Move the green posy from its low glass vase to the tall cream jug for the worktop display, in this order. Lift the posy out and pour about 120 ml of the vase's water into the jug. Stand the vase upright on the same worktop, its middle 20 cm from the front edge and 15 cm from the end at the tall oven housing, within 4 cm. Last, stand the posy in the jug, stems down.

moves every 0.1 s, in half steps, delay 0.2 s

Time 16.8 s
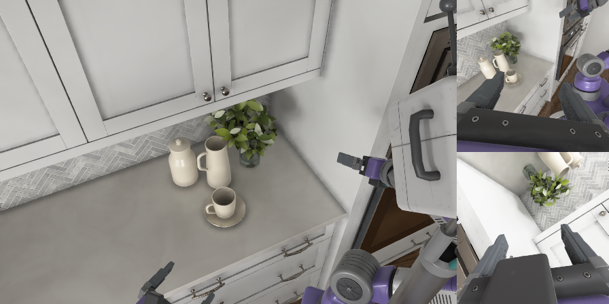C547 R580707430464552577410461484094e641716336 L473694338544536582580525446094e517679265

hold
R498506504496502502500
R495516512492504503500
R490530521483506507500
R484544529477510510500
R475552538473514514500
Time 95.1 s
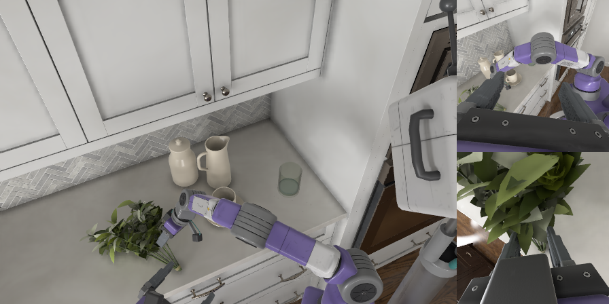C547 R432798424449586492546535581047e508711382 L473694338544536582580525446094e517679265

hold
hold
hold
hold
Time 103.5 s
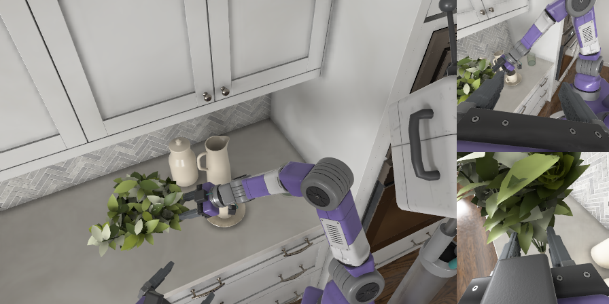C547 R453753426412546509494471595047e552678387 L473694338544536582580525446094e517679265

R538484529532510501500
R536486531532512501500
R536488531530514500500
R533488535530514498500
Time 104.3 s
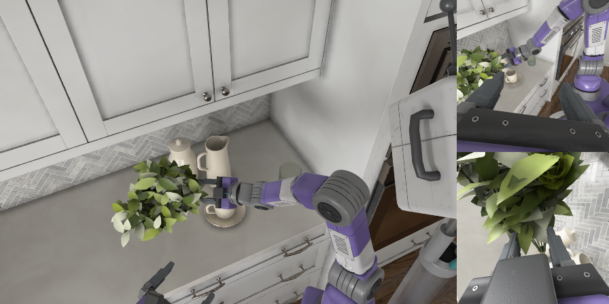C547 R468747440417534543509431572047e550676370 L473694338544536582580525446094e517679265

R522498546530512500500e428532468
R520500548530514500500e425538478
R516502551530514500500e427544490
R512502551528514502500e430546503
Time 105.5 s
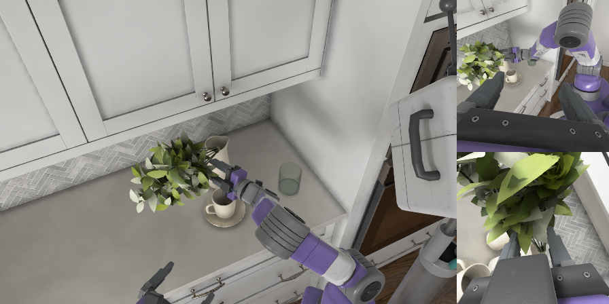C547 R475747460427509568520408533047e523691365 L473694338544536582580525446094e517679265

hold
hold
hold
hold
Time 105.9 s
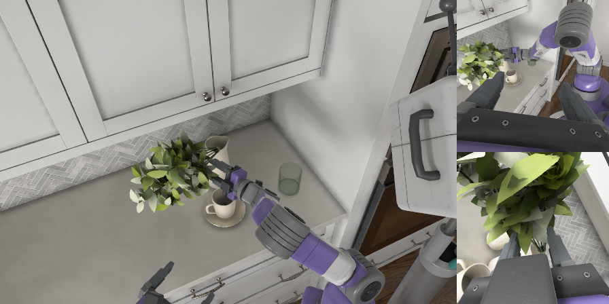C547 R475747460427509568520408534047e523691365 L473694338544536582580525446094e517679265

hold
hold
hold
hold
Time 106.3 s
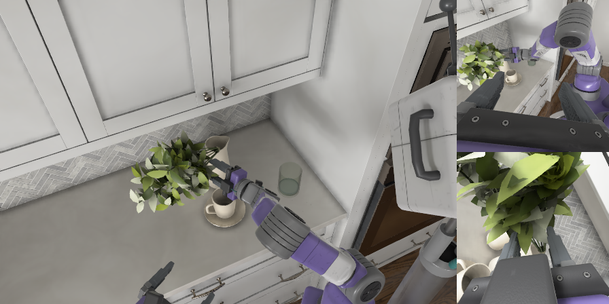C547 R475747460427509568520408534047e523691365 L473694338544536582580525446094e517679265

hold
hold
hold
hold
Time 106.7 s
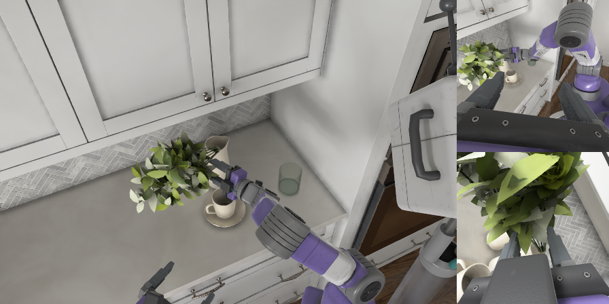C547 R475747460427509568520408534047e523691365 L473694338544536582580525446094e517679265

hold
hold
hold
hold
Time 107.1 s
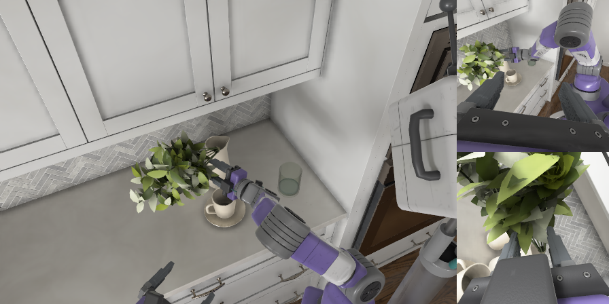C547 R475747460427509568520408534047e523691365 L473694338544536582580525446094e517679265

hold
hold
hold
hold
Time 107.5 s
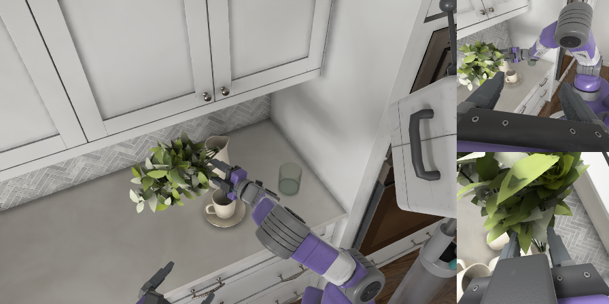C547 R475747460427509568520408534047e523691365 L473694338544536582580525446094e517679265

hold
hold
hold
hold
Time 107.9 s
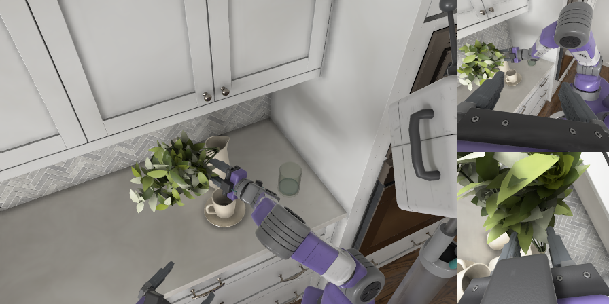C547 R475747460427509568520408534047e523691365 L473694338544536582580525446094e517679265

hold
hold
hold
hold
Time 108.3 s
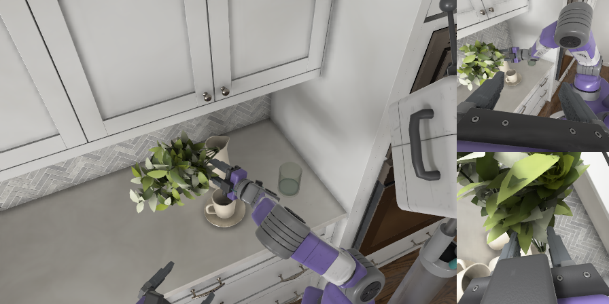C547 R475747460427509568520408534047e523691365 L473694338544536582580525446094e517679265

hold
hold
hold
hold
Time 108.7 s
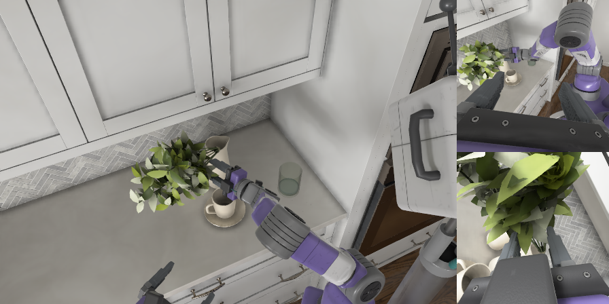C547 R475747460427509568520408534047e523691365 L473694338544536582580525446094e517679265

hold
hold
hold
hold
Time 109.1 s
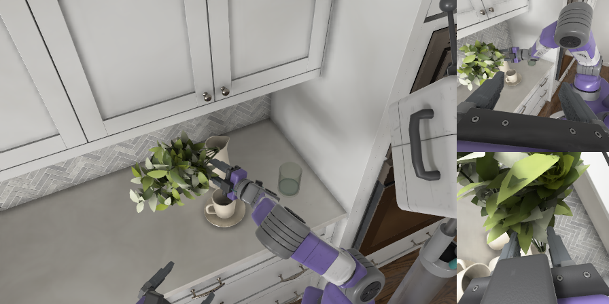C547 R475747460427509568520408534047e523691365 L473694338544536582580525446094e517679265

hold
hold
hold
hold
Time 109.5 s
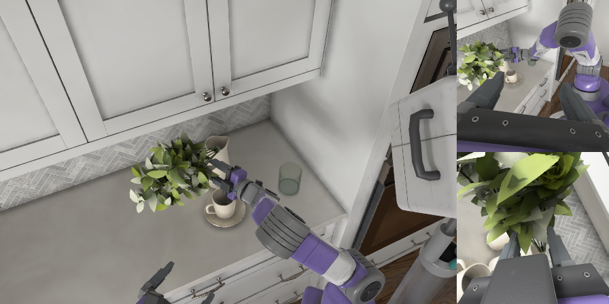C547 R475747460427509568520408534047e523691365 L473694338544536582580525446094e517679265

hold
hold
hold
hold
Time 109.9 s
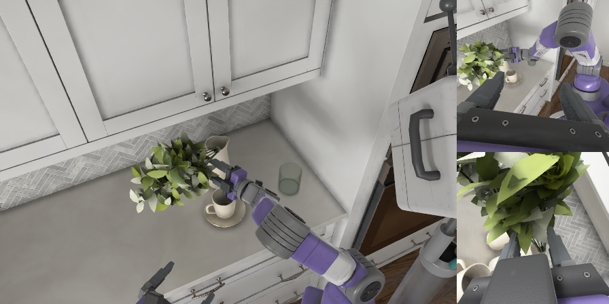C547 R475747460427509568520408534047e523691365 L473694338544536582580525446094e517679265

hold
hold
hold
hold
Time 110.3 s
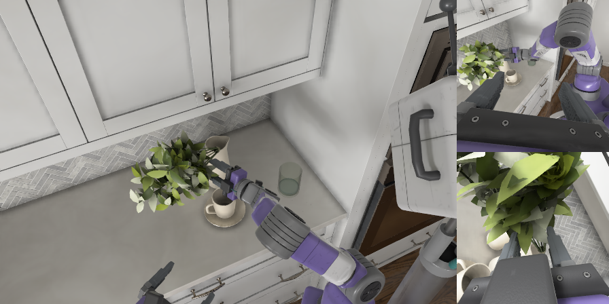C547 R475747460427509568520408534047e523691365 L473694338544536582580525446094e517679265

hold
hold
hold
hold
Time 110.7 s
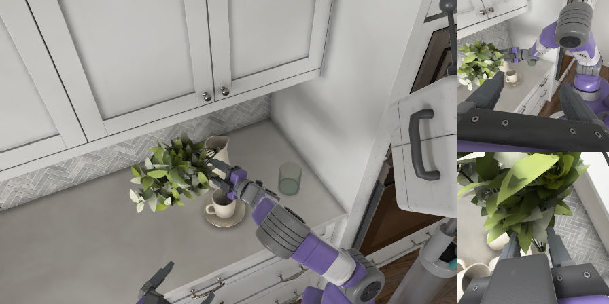C547 R475747460427509568520408534047e523691365 L473694338544536582580525446094e517679265

hold
hold
hold
hold
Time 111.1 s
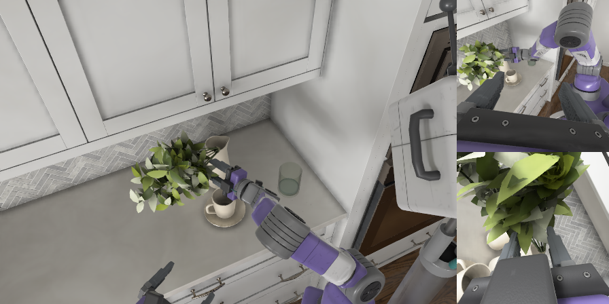C547 R475747460427509568520408534047e523691365 L473694338544536582580525446094e517679265

hold
hold
hold
hold
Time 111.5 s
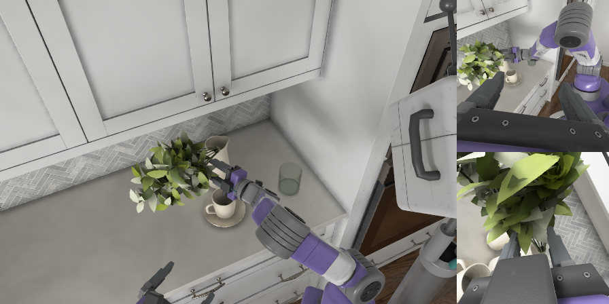C547 R475747460427509568520408534047e523691365 L473694338544536582580525446094e517679265

hold
hold
hold
hold
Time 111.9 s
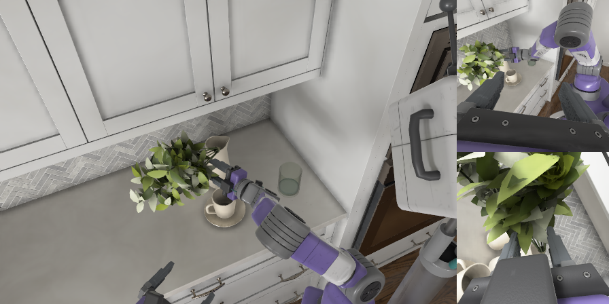C547 R475747460427509568520408534047e523691365 L473694338544536582580525446094e517679265

hold
hold
hold
hold
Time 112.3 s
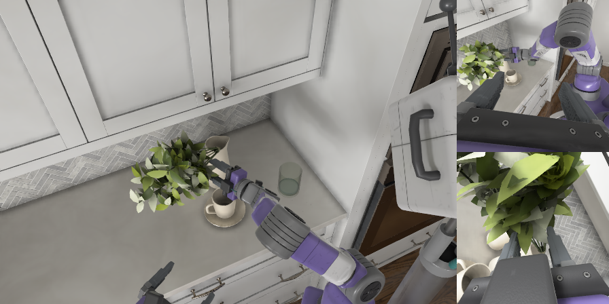C547 R475747460427509568520408534047e523691365 L473694338544536582580525446094e517679265

hold
hold
hold
hold
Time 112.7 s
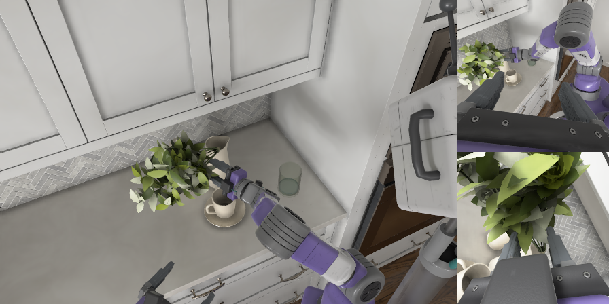C547 R475747460427509568520408534047e523691365 L473694338544536582580525446094e517679265

hold
hold
hold
hold
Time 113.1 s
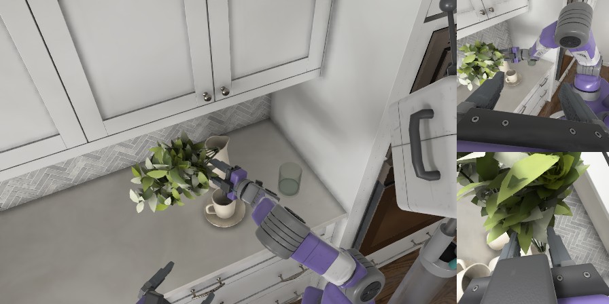C547 R475747460427509568520408534047e523691365 L473694338544536582580525446094e517679265

hold
hold
hold
hold
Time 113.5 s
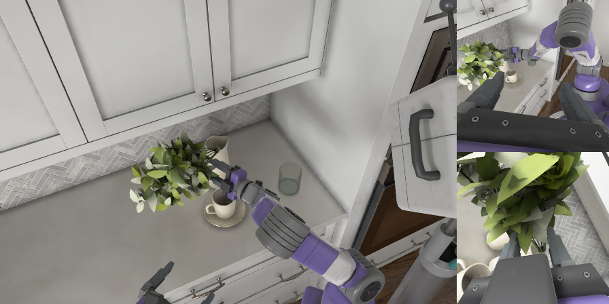C547 R475747460427509568520408534047e523691365 L473694338544536582580525446094e517679265

hold
hold
hold
hold
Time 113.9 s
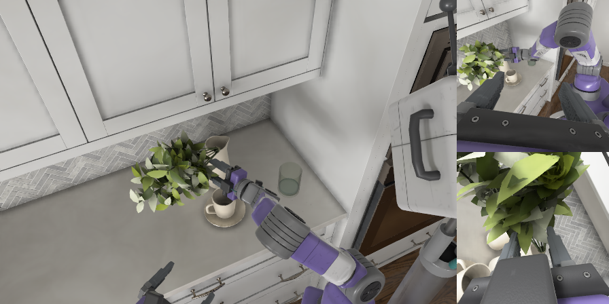C547 R475747460427509568520408534047e523691365 L473694338544536582580525446094e517679265

hold
hold
hold
hold
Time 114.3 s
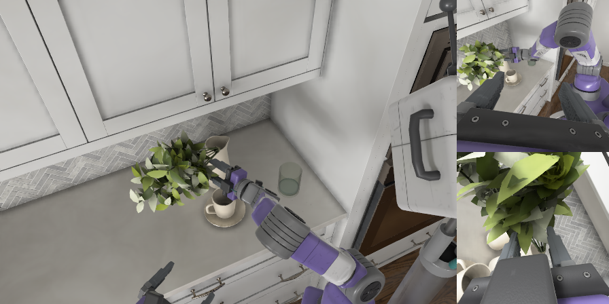C547 R475747460427509568520408534047e523691365 L473694338544536582580525446094e517679265

hold
hold
hold
hold
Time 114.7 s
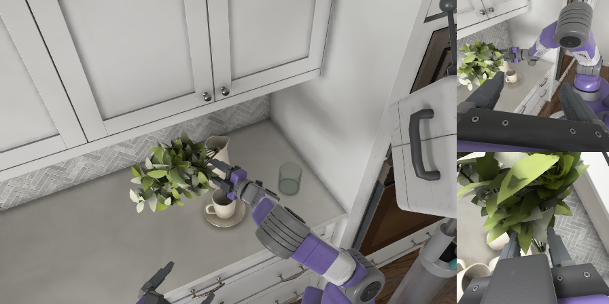C547 R475747460427509568520408534047e523691365 L473694338544536582580525446094e517679265

hold
hold
hold
R500500502502500502500
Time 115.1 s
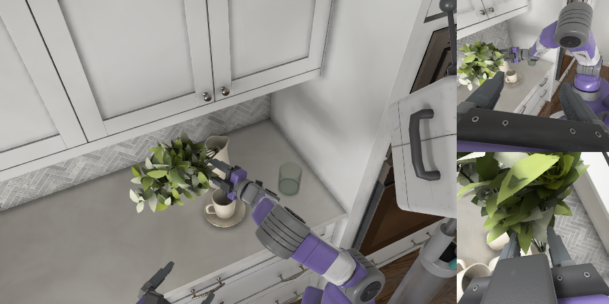C547 R475747460427509568520408534047e523691365 L473694338544536582580525446094e517679265

R501502510506498504500
R502508522511496507500
R503514538517496509500
R502520552519498514500
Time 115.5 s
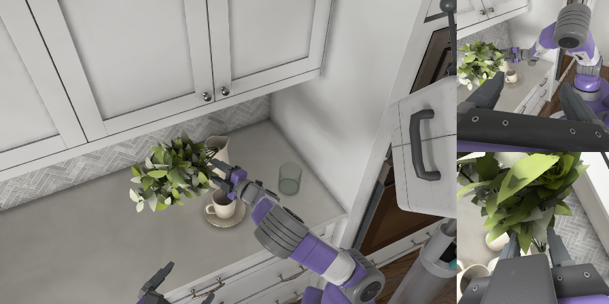C547 R476747462427506568522407531047e520694368 L473694338544536582580525446094e517679265

R501522560515502515500
R499520562505508518500
R495516558493510517500
R494512552483510515500
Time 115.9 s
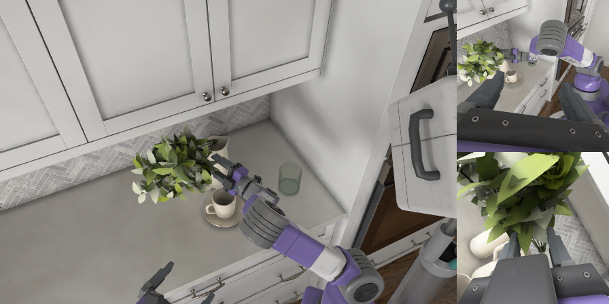C547 R476751473427491568531407520047e511706382 L473694338544536582580525446094e517679265

R495508540477510512500
R498506530475508510500
R500504522475506508500
R505502518477504508500
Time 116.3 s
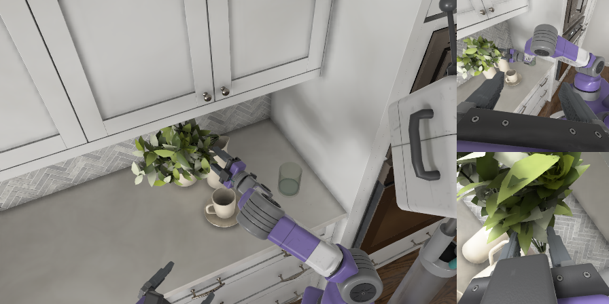C547 R474754483433493574542414529047e513705387 L473694338544536582580525446094e517679265

R507502517479504508500
R507502517479504508500
R507500517479504510500
R509498515481504511500
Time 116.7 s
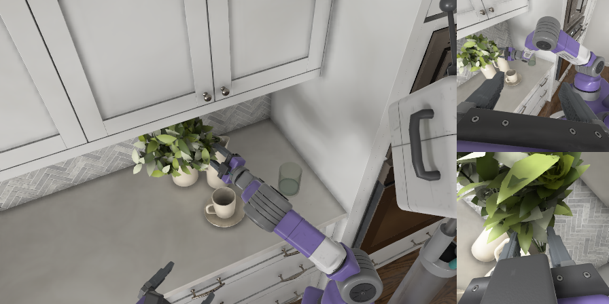C547 R475755488436502577548423541047e518701390 L473694338544536582580525446094e517679265

R509498515481502511500
R507498513481502513500
R509494515483504517500
R511490515482504519500
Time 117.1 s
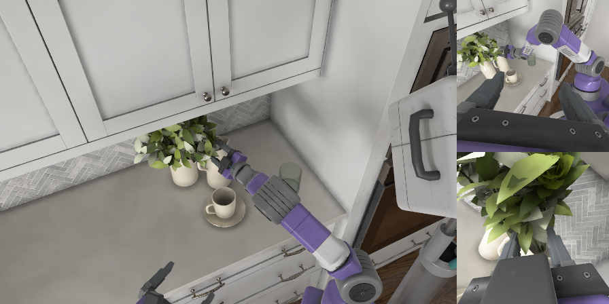C547 R477755491437509577553432551047e523697393 L473694338544536582580525446094e517679265

R515492515480506521500
R517492517480508521500
R519494518480508521500
R517496517480506521500
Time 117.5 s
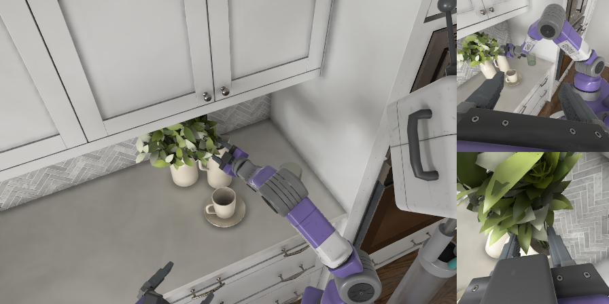C547 R478755493438515577558443558048e528694396 L473694338544536582580525446094e517679265

R517496515482506523500
R515498513482506521500e517498515
R513498513484504521500
R511500511484502519490
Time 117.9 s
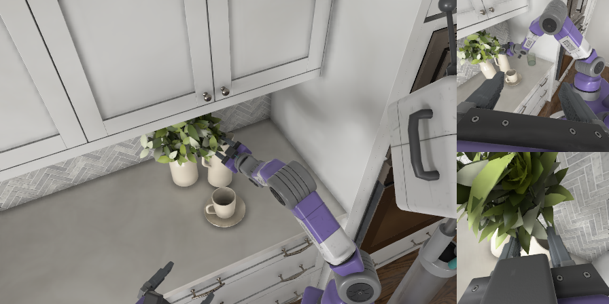C547 R481756496439519577566457562046e533692400 L473694338544536582580525446094e517679265

R513502509484502521500
R515502509486502523500
R515504507488502523500
R516506505490500523500
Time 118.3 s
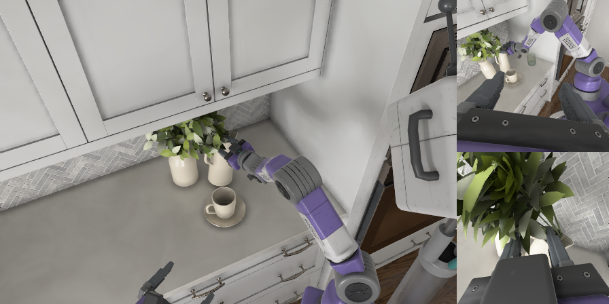C547 R484757499438521576571473565045e537692404 L473694338544536582580525446094e517679265

R516518501490498525500
R516530499490496523500
R514540495489492517490
R515546493489490511500
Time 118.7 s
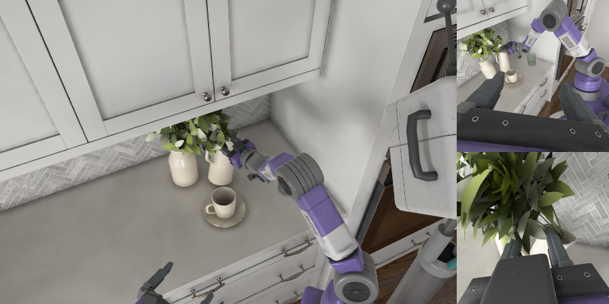C547 R485757501438517576574482565044e537694407 L473694338544536582580525446094e517679265

R510526501496496502462
hold
R496502498
R502500500
